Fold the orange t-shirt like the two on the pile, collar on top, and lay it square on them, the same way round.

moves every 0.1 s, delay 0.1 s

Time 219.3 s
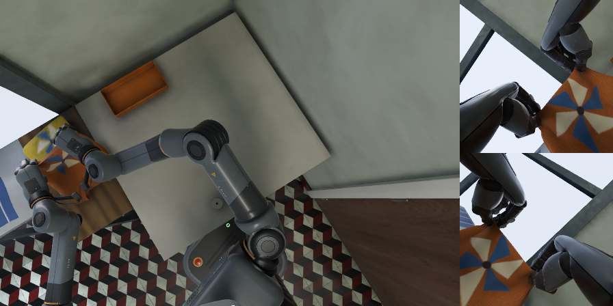C583 R369773298461582541429445544000t517534624i524550625m506550626r487547621e486709282 L345775273455582536535553423000t514457621i524444625m506443626r487452621e383752147

R496505503 L496505503501500501500
R492511507501500500500 L491510507
R490514509 L489513508501500501500
R490512509501499501500 L490513508
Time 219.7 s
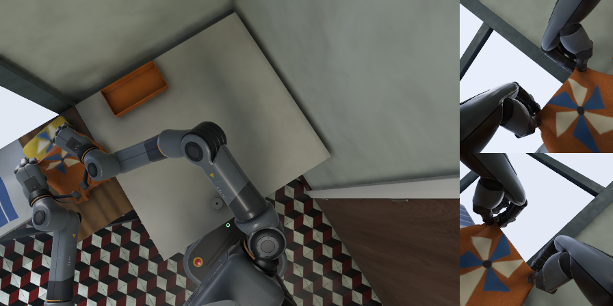C583 R367776300462582542429444544000t517534624i524550625m506550626r487547621e484711281 L343778275454581537535554423000t514457621i524444625m506443626r487452621e384754149

R491511508 L491512508
R492510508 L492510508
R491511507501500501500e491512496 L492510508501500501500
R491510508e491509495 L491511507
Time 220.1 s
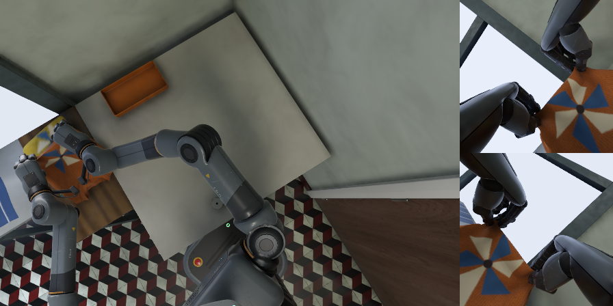C583 R363781304460581542430443543000t517534624i524550625m506550626r487547621e481717281 L339783279454581537534555424000t514457621i524444625m506443626r487452621e386757154

R492511507 L491511507501500501500
R492510507501500501500 L492510507501500501500
R492510507 L492510507501500501500
R492510507501500502500 L492510507501500501500
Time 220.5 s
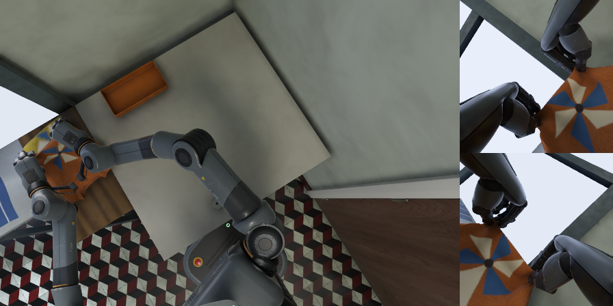C583 R359786307460581544430442543000t517534624i524550625m506550626r487547621e477722279 L335788283453580538533556424000t514457621i524444625m506443626r487452621e388760158

R493510507 L492510506501500501500
R493509506501499501500 L492509506501500501500
R493508506 L493508506501500501500
R493508506 L493508507
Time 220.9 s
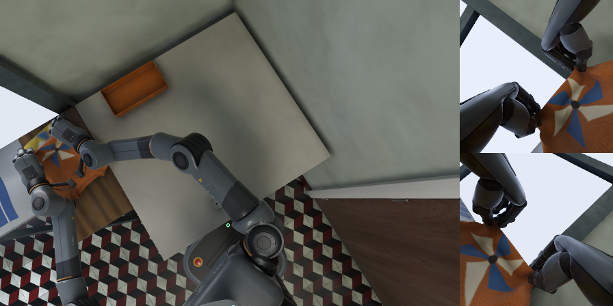C583 R356791310458579544431441542000t517534624i524550625m506550626r487547621e475729277 L332792286452579539533557425000t514457621i524444625m506443626r487452621e391763163

R493508507 L493509507
R492507507 L493507506
R493507506 L493506506
R494505505 L494506506
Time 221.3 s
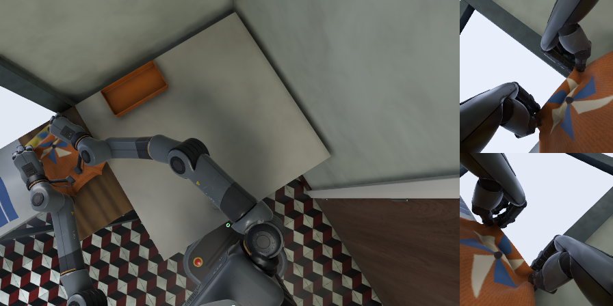C583 R352794313458579544431441542000t517534624i524550625m506550626r487547621e472735275 L329796289452578540533558425000t514457621i524444625m506443626r487452621e394765169

R497503504 L497504504
hold
R500500500501500501500
hold
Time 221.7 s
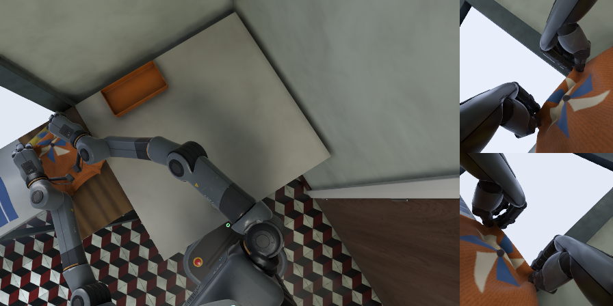C583 R351795315458579544431440542000t517534624i524550625m506550626r487547621e471738273 L327797290452578540532558425000t514457621i524444625m506443626r487452621e397765174

hold
R498502502 L497502502
R495504504 L494504504
R494505505 L493504505
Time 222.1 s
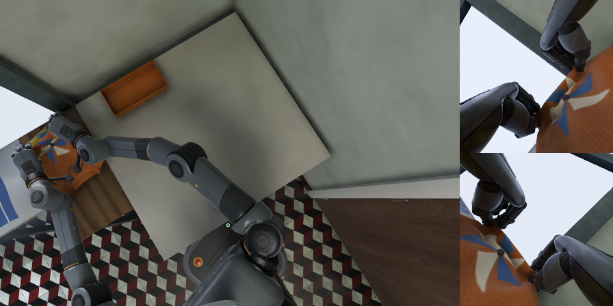C583 R350796315458579545432440541000t517534624i524550625m506550626r487547621e470739273 L326797291452578540532558425000t514457621i524444625m506443626r487452621e398765174

R494505505 L493504505
R494505504 L493501504501500501500
R495505504 L495505503
R496505503 L497507502
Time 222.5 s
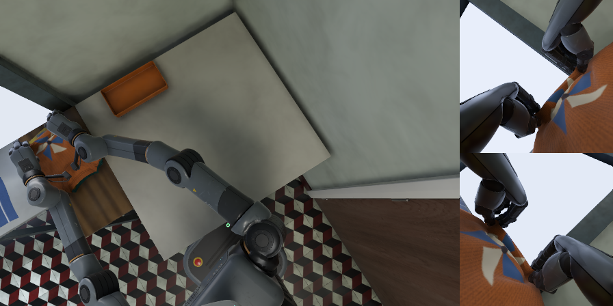C583 R348798317458579545432440541000t517534624i524550625m506550626r487547621e468744269 L323798293451577541532559426000t514457621i524444625m506443626r487452621e403764183

R498505502 L500508502499500499500
L500506502
hold
hold
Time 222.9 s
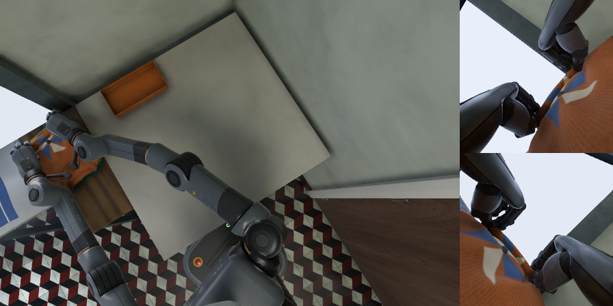C583 R348798317458579545432440541000t517535623i524550625m506550626r487547621e467746267 L324800293452578540532558425000t514456621i524443625m506443626r487452621e408762189

hold
R499502501 L499502501
hold
hold
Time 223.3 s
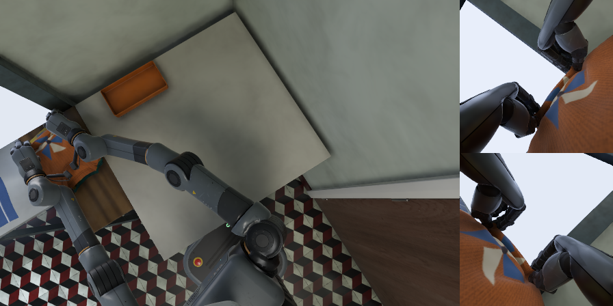C583 R348798317458579545432440541000t517534624i524550625m506550626r487547621e467746267 L323800293452578540532558425000t514456621i524443625m506443626r487452621e409762190

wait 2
Rt505539481i498476488m500486492r500501500 Lt508469482i498524488m500515492r500499500
Rt503526489i499488494m500496495r499508501 Lt506483492i499513494m500507496r499492500
Rt501502498i501509500m500513500r499514501 Lt503506500i500497498m500494498r499487501
Rt500489500i501513499m500515499r498523501 Lt503519502i501487499m500488498r498477502
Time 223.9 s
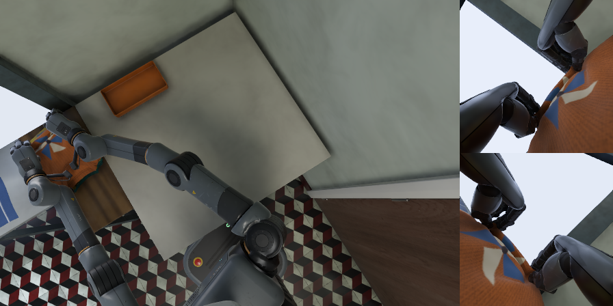C583 R348798317458579545432440541000t517535623i524552625m506553625r487552622e467746268 L323800293452578540532558425000t514457621i524443625m506442626r487448621e409762190

R499502501t500486501i502518499m500517499r499516500 Lt503522503i501487500m500488499r499485500
Rt500485501i502516499r499508499 Lt503523503i501488500
Rt500486501i501507500m500505500 Lt503522502i500496500m500497500
Rt500486501 Lt503522502i500501500r500499499
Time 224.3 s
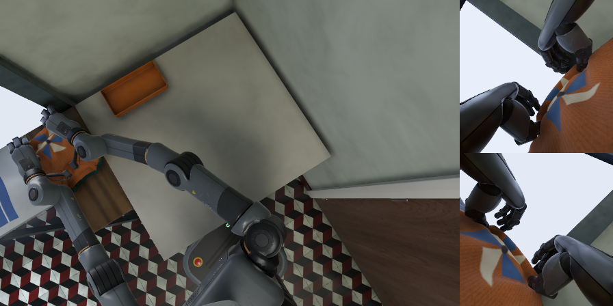C583 R347797318458579545432440541026t517529622i526572624m506571624r485570622e467746267 L323799294451578540532559425022t516467621i526428624m506429624r485430622e409761190

Rt499487501m500499500 Lt503521502m500501500
R499505500t499487502 Lt503521503
R500505500499500499500i500499500 L499506499t503520503
R500505500t499488502 L499505499t503520503
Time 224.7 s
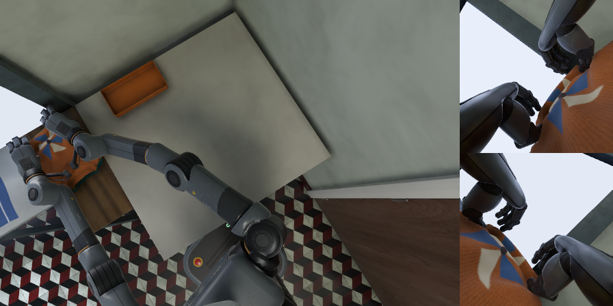C583 R347797318458578545432439541029t517525622i526571624m506570625r485570621e467746267 L323799294451577540532559425027t517473621i526430624m506430624r485430621e409761190

L499506498t503520503
R500505500t499488502 L499506498
R500504500t499487502 L499506498
R500503500 L499506498
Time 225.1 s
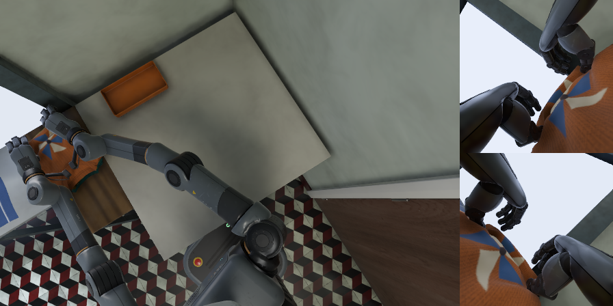C583 R347797318458579545432440542030t517524623i526570624m506570625r485570621e467746267 L324798294451577540532559425029t517476623i526430624m506430624r485430621e408761190

R500502500 L498501498
R500499500 L497494498500499500500e485502483
R501495499t498490500 L500493498t501515501e476503474
R502490499t498492500 L502495496500500499500t499506500e474498473
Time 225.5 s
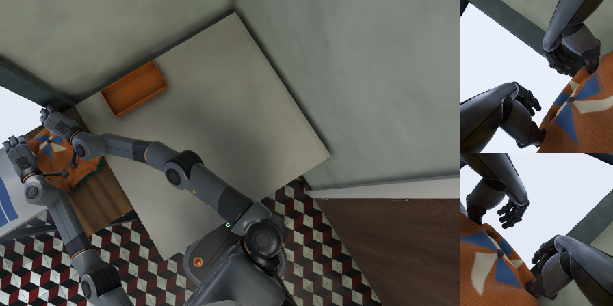C583 R348796318458579545432440542034t517520624i526570624m506570625r485570621e467744268 L323796294451577540532559426040t520487625i526430624m506430624r485430621e405761187

R503485498t499495500 L503489495t499502500e478492476
R505483497t499500500 L504484495t498498500e479486478
R507480497499500498500t501507499 L506479494498501498500t498490499e477477479
R509481496496498494500t501509499 L506478492495502495500t499487499e478464479
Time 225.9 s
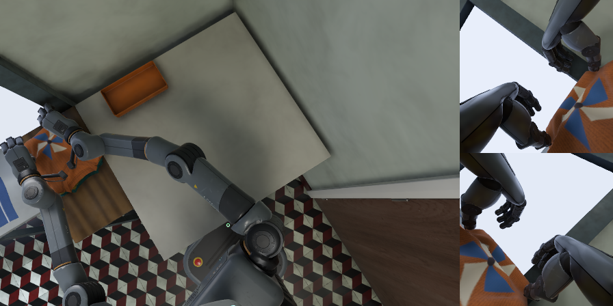C583 R349789317458579544431441542039t516514624i526570624m506570625r485570621e470737272 L324790292452578540533558425042t518489625i526430624m506430624r485430621e395758176

R511481495493497492500 L507480489493502492500
R515482494492497491500t500504500 L507481485491502491500t500494499
R518482492492496490500t500502500e511463506 L509482482490502490500
R520483490491496489500e513464504 L511482479490502489500
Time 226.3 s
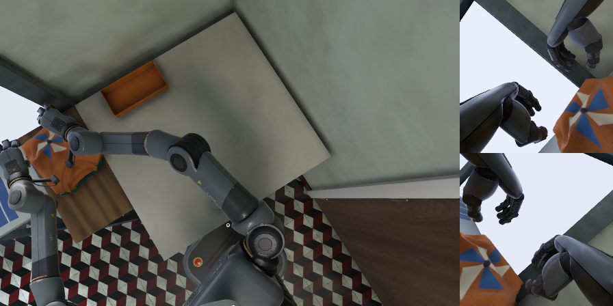C583 R355781314466588534423454544031t517523624i526570624m506570625r485570621e474723276 L328782286462587532536545418030t517477624i526430624m506430624r485430621e386740169

R522485488491496489500e513466502 L513484478491502489500
R523487487491496490500e515469502 L514485477491502490500
R524489487492497490500e514471500 L515488476491502490500
R525491486492497490500e514476500 L516490475491502490500
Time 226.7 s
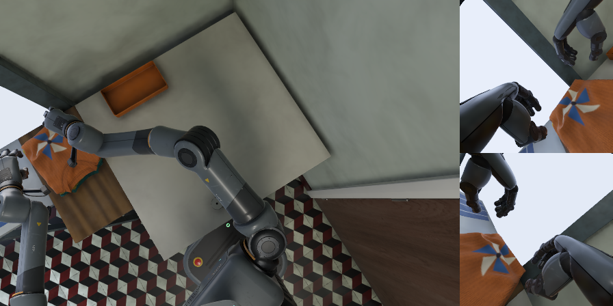C583 R365775308478596520414472543030t517523624i526570624m506570625r485570621e480709278 L333776275477595520539528412029t517476623i526430624m506430624r485430621e385718163

R525493486492497490500e516483503 L517491476491503490500
R523494486493497491500 L516493477492503491500
R522496487494497492500 L515494479493502492500
R521498488494497492500 L514496481493502493500e501491489
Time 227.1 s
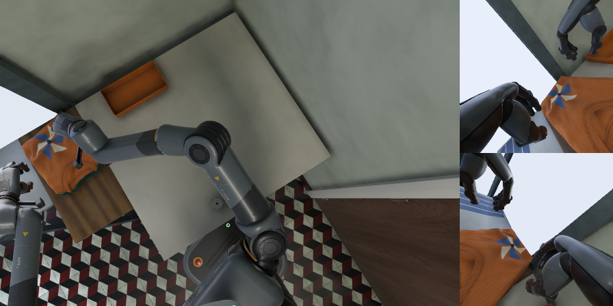C583 R375773301490599508409488541030t517523624i526570624m506570625r485570621e487700279 L340773264490599509538512408029t517476623i526430624m506430624r485430621e385709156

R519498489495498493500 L512497484494502494500
R515499491496498495500 L510498487495501495500
R512500494496499496500 L508499489496500496500
R506500496 L504499495
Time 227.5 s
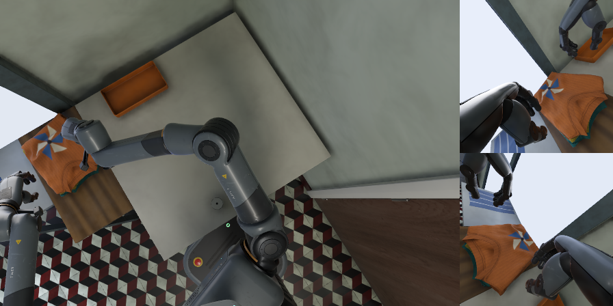C583 R383772296499600501407499538030t517523624i526570624m506570625r485570621e492697280 L346772256498600501537501407029t517476623i526430624m506430624r485430621e385706151

hold
hold
L500500500
hold
R502500501500499500500t500496500i500505500m500504500r500505500 L499500498500501500500t500505500i500495500m500495500r500496500
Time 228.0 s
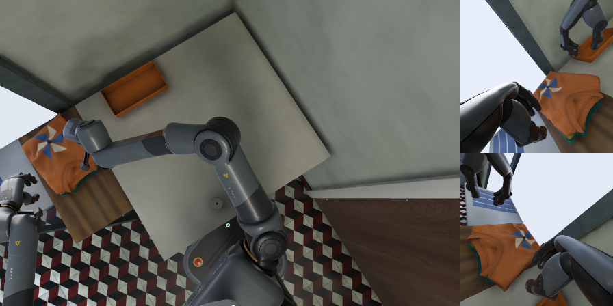C583 R384772295500600500407500538030t517523624i526570624m506570625r485570621e493697281 L346772256500600499537500407029t517476623i526430624m506430624r485430621e385705150

R507501504500498500500t500490500i501510500m500510500r499511500 L496501492t500510500i501490500m500490500r499490500
R513502508500498500500t500486500i501514500m500514500r499513500 L492502486500502500500t500514500i501486500m500486500r499486500
R519503511500497500500r499510500e515497506 L490503480500503500500
R522504513500496499500 L488504477500503499500
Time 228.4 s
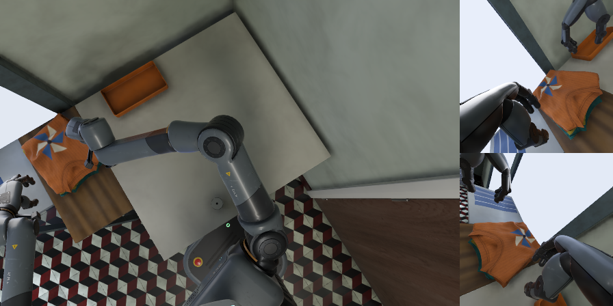C583 R387773297500600500407500536049t517515624i527580624m506580625r484580621e496697282 L344773252499600499535500406048t517485623i527421625m506421624r484420621e385706148

R524505514500495500500 L486506474500504499500
R526507515500494500500 L484508472500504500500
R527509516500494500500 L484509471500504500500
R527511516500495500500 L485511471500504500500e499506484
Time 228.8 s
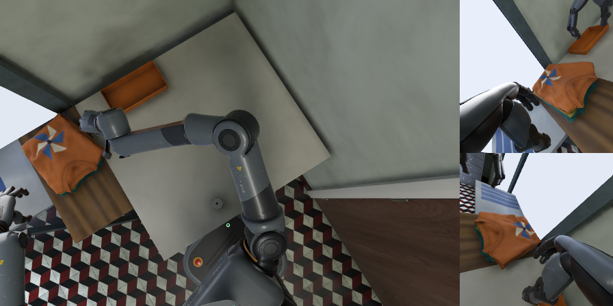C583 R398775303500600500404500529060t517509624i527585624m506585624r484585621e506697286 L338775242500600500529500404059t517491623i527415624m506415624r484415621e383709140

R525512515500495499500 L486512473500504500500e499506487
R523513515500495499500 L486513475500504500500e499508488
R520513513500495500500 L487514478500504500500
R518512511500496500500 L490512482500503500500
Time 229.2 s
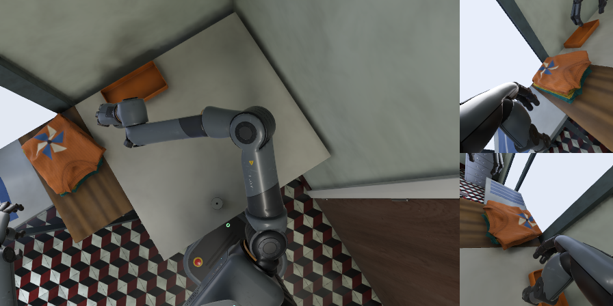C583 R409780310500600501402500521060t517509624i527585624m506585624r484585621e515700289 L332781230500600500523500403059t517491623i527415624m506415624r484415621e383712133

R514510509500496500500 L492510486500502500500
R510508506 L495508490500502500500
R505504503 L497504494
hold
